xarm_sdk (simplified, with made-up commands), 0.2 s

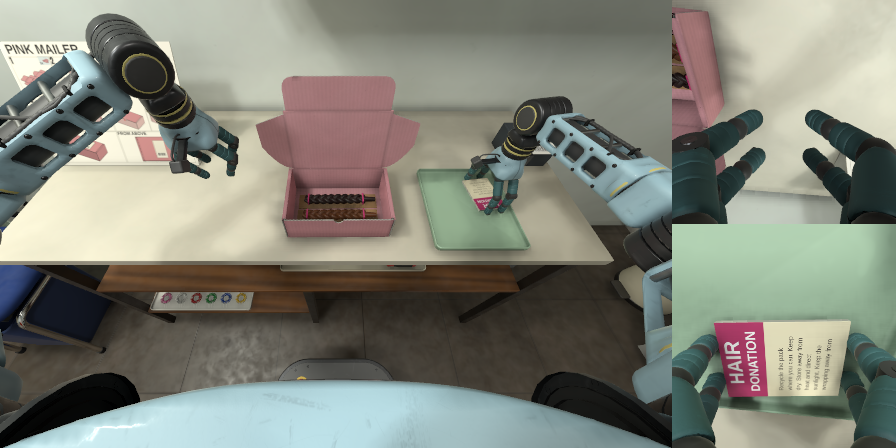R 564 -399 776, 0 0 -100, 99 14 0, 103, tips 18 -60 131, 19 59 132, -19 59 132, -19 -60 131. L 501 240 932, 24 0 -97, -9 100 -3, 33, tips 19 25 131, 19 -25 131, -19 -24 131, -19 25 131. Base. Head 0 56. Camera 123 1 1280, 56 0 -83, 0 -100 0
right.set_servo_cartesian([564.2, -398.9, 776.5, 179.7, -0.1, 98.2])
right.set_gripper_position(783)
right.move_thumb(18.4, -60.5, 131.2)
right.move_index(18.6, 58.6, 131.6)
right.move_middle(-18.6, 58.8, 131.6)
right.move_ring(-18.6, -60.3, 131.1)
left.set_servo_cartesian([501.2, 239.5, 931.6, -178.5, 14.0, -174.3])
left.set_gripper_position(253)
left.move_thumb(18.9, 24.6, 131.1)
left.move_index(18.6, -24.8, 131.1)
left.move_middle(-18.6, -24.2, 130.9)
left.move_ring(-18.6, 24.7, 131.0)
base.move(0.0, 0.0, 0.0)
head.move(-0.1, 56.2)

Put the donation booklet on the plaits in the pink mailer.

right.set_servo_cartesian([564.2, -398.8, 790.8, 179.8, -0.1, 98.3])
right.set_gripper_position(660)
right.move_thumb(18.4, -56.8, 132.2)
right.move_index(18.6, 52.3, 133.1)
right.move_middle(-18.6, 52.8, 133.1)
right.move_ring(-18.6, -52.9, 133.0)
left.set_servo_cartesian([501.7, 239.0, 931.5, -178.5, 14.0, -174.3])
left.set_gripper_position(248)
left.move_thumb(18.9, 25.0, 131.2)
left.move_index(18.6, -25.0, 130.3)
left.move_middle(-18.6, -24.8, 130.9)
left.move_ring(-18.6, 24.5, 131.0)
base.move(0.0, 0.2, 0.0)
